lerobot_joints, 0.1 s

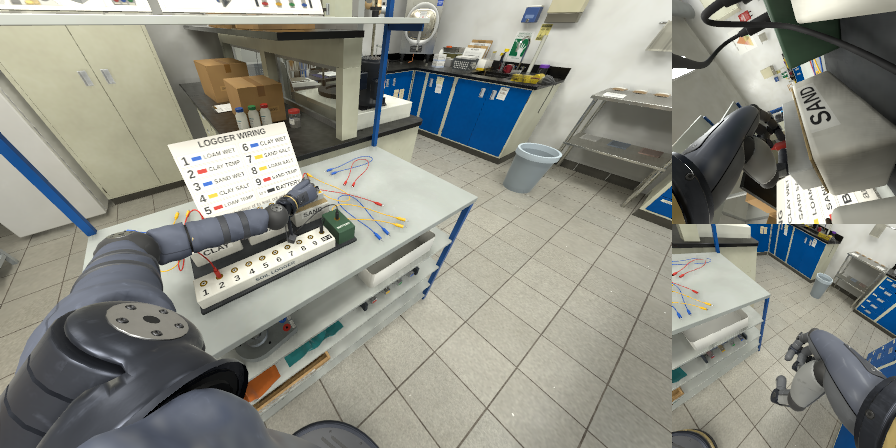R joints 54 64 -18 114 80 -90 43, 500 -300 300, 0 35 -94, 100 0 0, 15, tips 17 26 106, 17 68 108, 6 44 74, -9 40 66, -22 39 60. L joints 31 67 -48 94 -30 -31 30, 650 500 119, 67 71 -24, -74 65 -15, 5, tips 14 -32 106, 18 -60 108, 6 -45 63, -10 -43 56, -22 -42 51. Torso joints 711. Base. Head 31 42. Camera 122 43 569, 64 38 -67, 52 -86 0
{"right_j1.pos": 53.6, "right_j2.pos": 63.9, "right_j3.pos": -18.5, "right_j4.pos": 113.9, "right_j5.pos": 80.1, "right_j6.pos": -90.2, "right_j7.pos": 43.2, "right_grip.pos": 15, "right_thumb_x.pos": 17.5, "right_thumb_y.pos": 26.1, "right_thumb_z.pos": 106.5, "right_index_x.pos": 17.2, "right_index_y.pos": 68.1, "right_index_z.pos": 107.6, "right_middle_x.pos": 6.4, "right_middle_y.pos": 43.6, "right_middle_z.pos": 74.4, "right_ring_x.pos": -9.5, "right_ring_y.pos": 39.8, "right_ring_z.pos": 65.7, "right_little_x.pos": -21.5, "right_little_y.pos": 39.2, "right_little_z.pos": 59.8, "left_j1.pos": 31.4, "left_j2.pos": 67.3, "left_j3.pos": -47.9, "left_j4.pos": 93.8, "left_j5.pos": -30.2, "left_j6.pos": -31.0, "left_j7.pos": 29.8, "left_grip.pos": 5, "left_thumb_x.pos": 14.0, "left_thumb_y.pos": -32.2, "left_thumb_z.pos": 105.9, "left_index_x.pos": 18.3, "left_index_y.pos": -59.7, "left_index_z.pos": 108.0, "left_middle_x.pos": 6.5, "left_middle_y.pos": -44.8, "left_middle_z.pos": 62.8, "left_ring_x.pos": -10.1, "left_ring_y.pos": -43.1, "left_ring_z.pos": 56.0, "left_little_x.pos": -21.8, "left_little_y.pos": -41.5, "left_little_z.pos": 51.3, "t1.pos": 711.1, "forward.pos": 0.0, "left.pos": 0.0, "turn_left.pos": 0.0, "pan.pos": 31.1, "tilt.pos": 42.1}

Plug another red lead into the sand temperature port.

{"right_j1.pos": 53.4, "right_j2.pos": 64.0, "right_j3.pos": -18.4, "right_j4.pos": 113.9, "right_j5.pos": 80.1, "right_j6.pos": -90.1, "right_j7.pos": 43.1, "right_grip.pos": 16, "right_thumb_x.pos": 17.4, "right_thumb_y.pos": 26.2, "right_thumb_z.pos": 106.5, "right_index_x.pos": 17.5, "right_index_y.pos": 67.7, "right_index_z.pos": 107.5, "right_middle_x.pos": 6.7, "right_middle_y.pos": 43.7, "right_middle_z.pos": 74.2, "right_ring_x.pos": -9.5, "right_ring_y.pos": 40.5, "right_ring_z.pos": 65.4, "right_little_x.pos": -21.4, "right_little_y.pos": 39.3, "right_little_z.pos": 59.9, "left_j1.pos": 31.8, "left_j2.pos": 68.2, "left_j3.pos": -48.2, "left_j4.pos": 95.4, "left_j5.pos": -28.6, "left_j6.pos": -32.0, "left_j7.pos": 28.7, "left_grip.pos": 11, "left_thumb_x.pos": 15.3, "left_thumb_y.pos": -28.6, "left_thumb_z.pos": 106.3, "left_index_x.pos": 17.3, "left_index_y.pos": -65.6, "left_index_z.pos": 107.4, "left_middle_x.pos": 6.5, "left_middle_y.pos": -43.2, "left_middle_z.pos": 70.1, "left_ring_x.pos": -10.1, "left_ring_y.pos": -42.5, "left_ring_z.pos": 60.7, "left_little_x.pos": -21.8, "left_little_y.pos": -40.4, "left_little_z.pos": 54.8, "t1.pos": 711.2, "forward.pos": 0.1, "left.pos": 0.0, "turn_left.pos": 0.0, "pan.pos": 31.1, "tilt.pos": 42.1}
